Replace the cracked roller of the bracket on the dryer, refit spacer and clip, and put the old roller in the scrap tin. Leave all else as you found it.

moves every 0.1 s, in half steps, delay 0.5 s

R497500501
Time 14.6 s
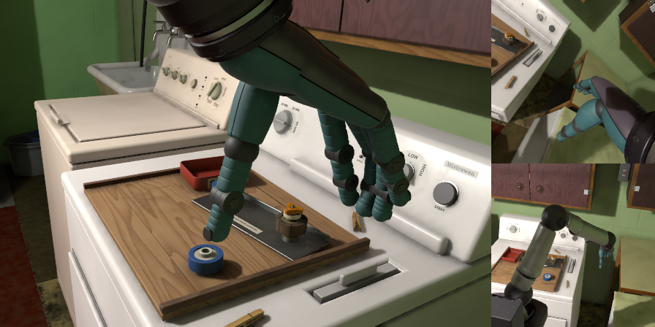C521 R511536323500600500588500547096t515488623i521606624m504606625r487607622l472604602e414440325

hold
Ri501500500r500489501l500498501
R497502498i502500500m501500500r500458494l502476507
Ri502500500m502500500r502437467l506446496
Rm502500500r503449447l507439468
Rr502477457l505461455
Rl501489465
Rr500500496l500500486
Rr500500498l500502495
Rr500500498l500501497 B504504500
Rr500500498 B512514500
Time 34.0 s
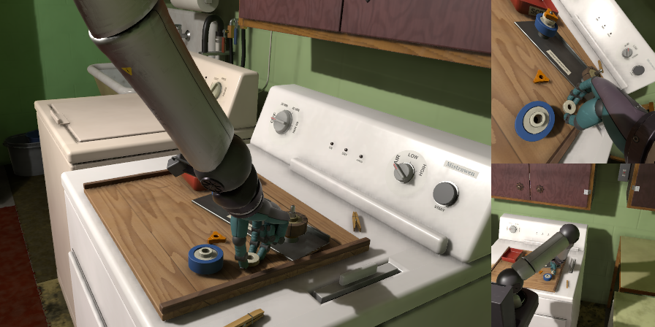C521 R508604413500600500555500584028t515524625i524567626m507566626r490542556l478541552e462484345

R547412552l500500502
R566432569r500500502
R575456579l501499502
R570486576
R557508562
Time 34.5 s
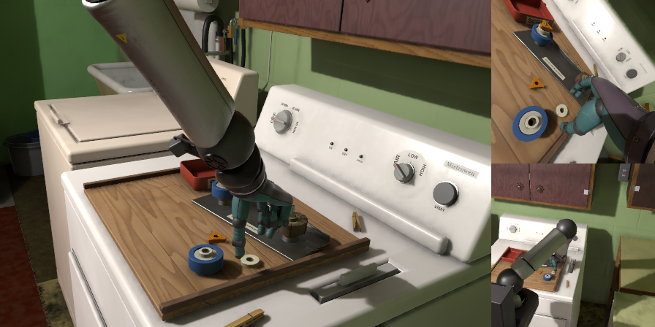C521 R510592415500600500555500584069t515505625i524589626m507588626r490540564l478539557e457474351

R536526538
R518536517
R504544505
R501546498
R499544497
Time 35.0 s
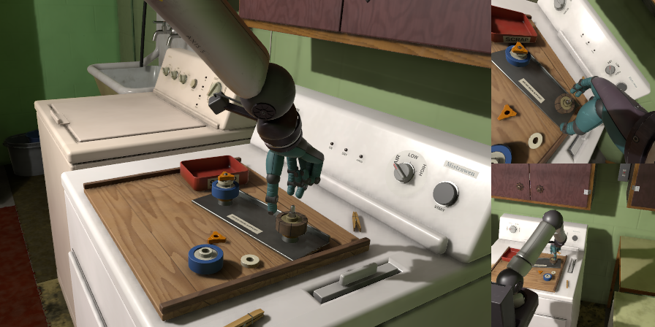C521 R524584430499600500555500584069t515504625i524589626m507589626r490540566l479539559e457474370

R498538499
R498524499
hold
hold
hold
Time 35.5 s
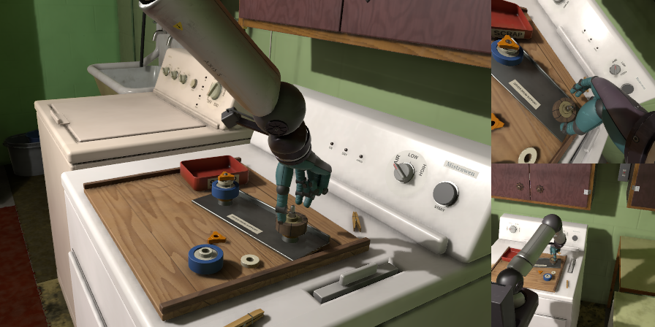C521 R527592433499600500555500584069t515504625i524589626m507589626r490540566l479539559e460482372

R497504498t500504500i500497500m500495500
R497506498
Rt500504500i500496500m500495500
Rt500504500i500496500m500495500
Rt500504500i500496500m500494500
Rt500504500i500496500m500494500
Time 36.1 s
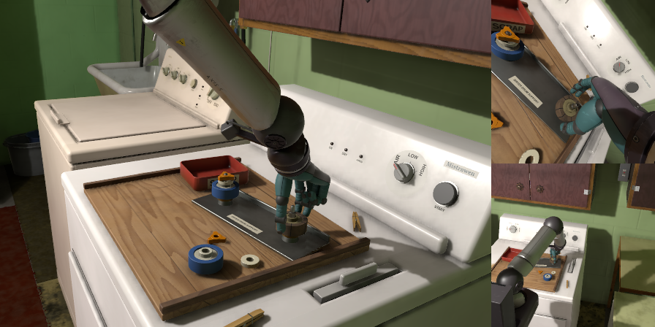C521 R527595433500600500555500584068t515505625i524588626m507588626r490540566l479539559e461484372

Rt500504500i500495500m500494500
Rt500499500i500495500m500500499
Ri500495500
R499498497t500500499i500499500m500498499
R499486497t500508499i499497499m500494499
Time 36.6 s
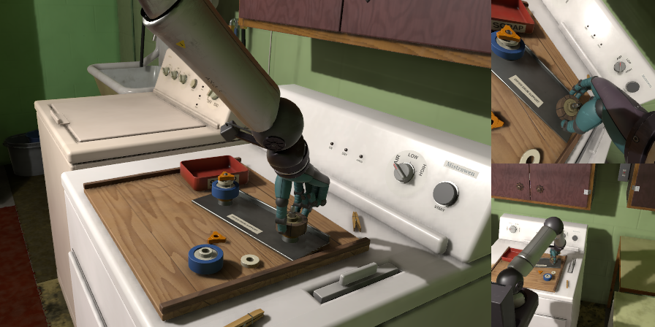C521 R526596433500600500555500584055t515511625i524582626m507580626r490540566l479539559e462484371

R499472497t501514499i499494499m500491499r500500497l500501498
R497452498t501518499i499491499m499490498l501500497
R497440498i499491499l501500497
R498436499t500518498i499490499m500489498r500500497l501500498
R495438504l500500498
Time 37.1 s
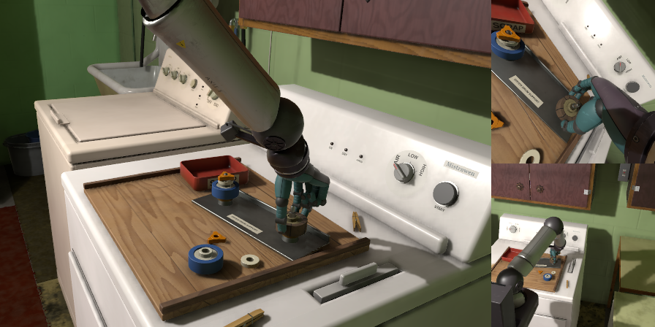C521 R527596433500600500555500584054t515510624i524579626m507579625r490540566l479539559e462484372

R486454522r499500497l500500498
R472468546498502499500
R452486577r500501497l500501498
R439496601500504500500
R431502615500504500500
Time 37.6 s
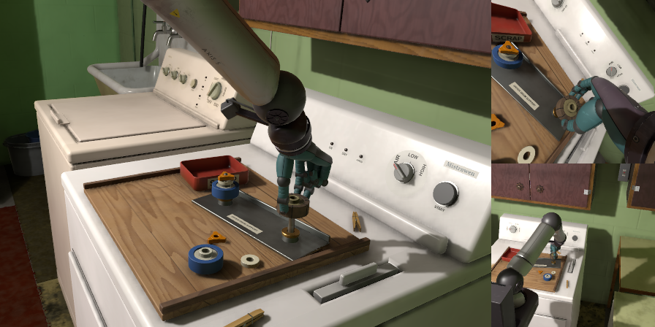C521 R526585433500600500555500584051t515512625i524577626m506578626r491540562l479539556e458477372

R428504620500504500500r499501498l500501498e451492603
R427508622500504500500e444498608
R427512622501504498500
R426514619501504498500r500502499l500501499
R429516618499504497500
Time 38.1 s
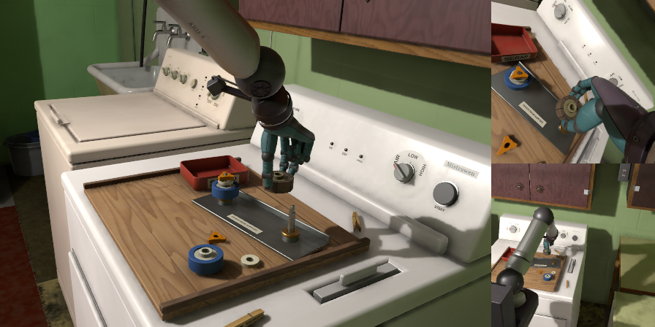C521 R517580449500600500556500583051t515512625i524577626m507578626r490541558l479540553e451471384

R429516618500504500500
R429520618500504500500
R431524615500504500500
R437528604501504498500
R450528580501504498500
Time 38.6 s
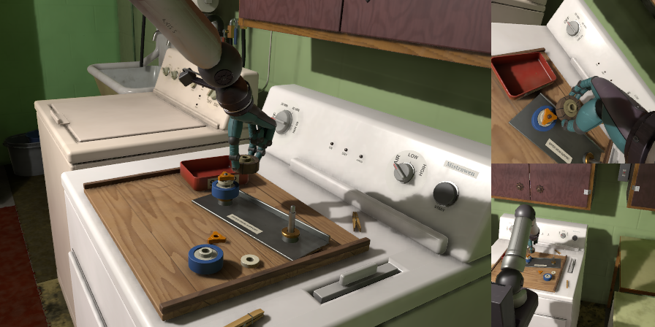C521 R502582475500600500559500581051t515512625i524577626m507578626r490543556l478542551e439473406

R466526552
R482518524
hold
hold
R499500497
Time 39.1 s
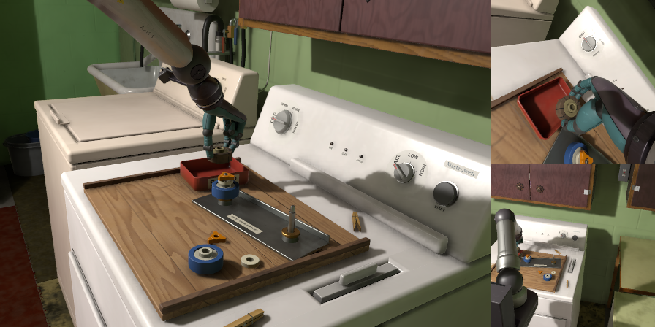C521 R489587497500600500561500579051t515512625i524577626m507578626r490543556l478542550e427480423

hold
hold
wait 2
R501498494
hold
hold
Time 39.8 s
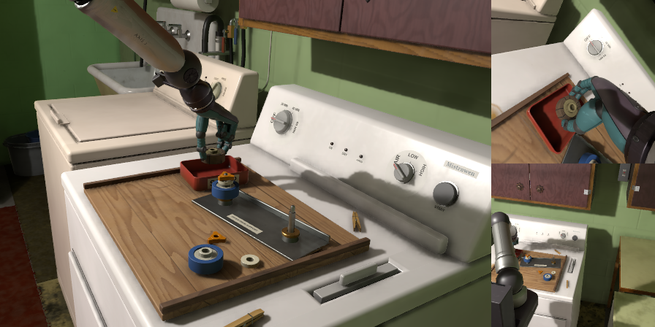C521 R486590503501600500562500579051t515512625i524577626m507578626r490543556l478542550e422485429

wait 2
R497512498
R496524500501500503500
R497538498
R498546499
R497546496
R497540496
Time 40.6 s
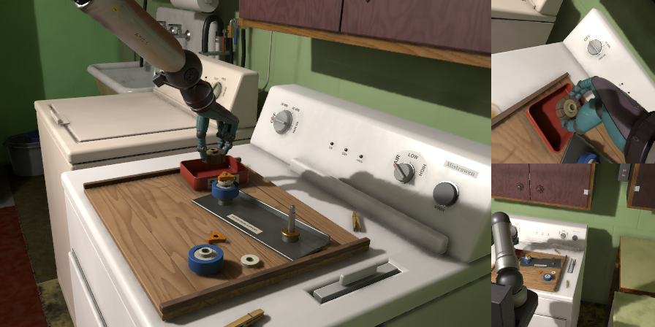C521 R486590502501600500562500579051t515512625i524577626m507578626r490543556l478542550e422485429

R499524497
hold
hold
hold
Rt500514498i500494499m499492498
